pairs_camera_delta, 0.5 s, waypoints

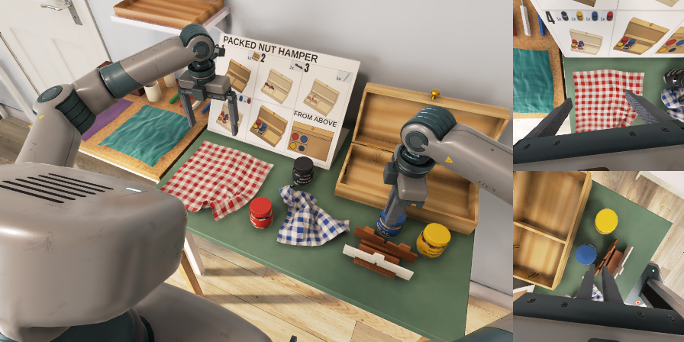R 313 101 777, 5 66 75, -18 74 -65, 17. L -128 -132 985, 5 66 75, 94 22 -26, 128. Base. Camera 1569, -5 -66 -75

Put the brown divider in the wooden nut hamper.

R: position x=+4 y=+22 z=+2 rotation rx=+1.1 ry=+14.7 rz=+16.6 | L: position x=+0 y=+0 z=+0 rotation rx=+0.1 ry=+0.0 rz=+0.0 | base forward=+0 left=+0 turn_left=+0.0
